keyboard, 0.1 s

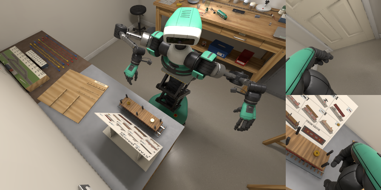R -111 754 613, 0 100 0, -64 0 -77, 17, tips 15 24 124, 15 70 126, 7 43 74, -10 40 66, -21 39 59. L 525 797 321, 0 100 1, 26 -1 97, 96, tips 15 12 123, 21 -106 124, 4 -106 125, -13 -107 122, -28 -104 102. Base. Camera 1826, -5 84 55, 100 5 0

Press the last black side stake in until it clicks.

esc
